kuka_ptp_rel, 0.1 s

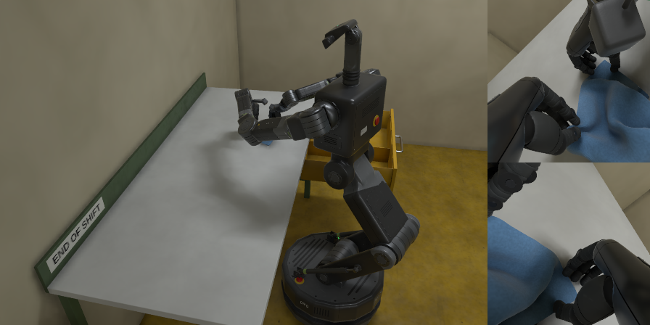R joints 64 44 -84 100 27 -74 86, 532 -220 818, 5 -2 -100, 94 -32 5, 35, tips 15 21 124, 21 72 126, 4 72 125, -13 73 122, -27 75 110. L joints 66 3 -61 58 70 -61 -26, 569 -90 879, 1 -3 -100, -36 93 -3, 0, tips 16 -37 124, 22 -52 126, 3 -50 125, -13 -47 122, -28 -49 109. Torso joints 303. Base. Camera -687 1401 1932, 56 -62 -56, -76 -65 -5

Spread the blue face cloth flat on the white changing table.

R: PTP_REL {A1 -0.05, A2 -0.04, A3 -0.02, A4 -0.11, A5 -0.04, A6 0.09, A7 0.00}
R: GRIP(26.2)
R: SET_thumb({thumb_x -0.1, thumb_y 2.7, thumb_z -0.1})
R: SET_index({index_x 0.0, index_y -3.1, index_z 0.0})
R: SET_middle({middle_x 0.0, middle_y -2.5, middle_z 0.0})
R: SET_ring({ring_x 0.0, ring_y -2.5, ring_z 0.0})
R: SET_little({little_x 0.0, little_y -1.4, little_z 0.0})
L: PTP_REL {A1 0.01, A2 -0.02, A3 0.00, A4 -0.05, A5 0.01, A6 0.00, A7 -0.03}
